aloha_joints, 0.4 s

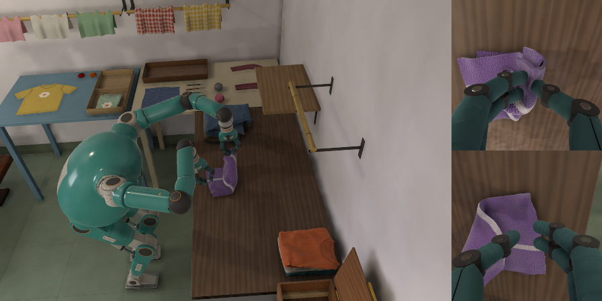R joints 126 60 -70 123 84 -93 -89, 486 -77 861, 35 0 -94, -94 -1 -35, 15, tips 0 -17 146, 12 16 147, -12 16 147. L joints 132 45 -72 73 -84 99 58, 611 61 908, 9 0 -100, 100 1 9, 5, tips 0 14 144, 12 -6 146, -12 -10 145. Torso joints 292. Base. Camera 565 -1330 2170, 1 74 -67, 100 -6 -5
[2.299, 0.790, -1.250, 1.272, -1.475, 1.733, 1.015, 0.04, 0.000, 0.014, 0.144, 0.012, -0.006, 0.146, -0.012, -0.010, 0.145, 2.192, 1.043, -1.216, 2.148, 1.467, -1.630, -1.561, 0.12, 0.000, -0.017, 0.146, 0.012, 0.016, 0.147, -0.012, 0.016, 0.147, 0.292, 0.000, 0.000, 0.000]

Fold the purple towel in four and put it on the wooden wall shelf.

[2.311, 0.695, -1.268, 1.021, -1.494, 1.739, 0.857, 0.00, 0.000, -0.001, 0.138, 0.012, 0.006, 0.141, -0.012, -0.003, 0.141, 2.192, 1.046, -1.222, 2.217, 1.418, -1.634, -1.498, 0.12, 0.000, -0.017, 0.146, 0.012, 0.016, 0.147, -0.012, 0.016, 0.147, 0.292, 0.000, 0.000, 0.000]
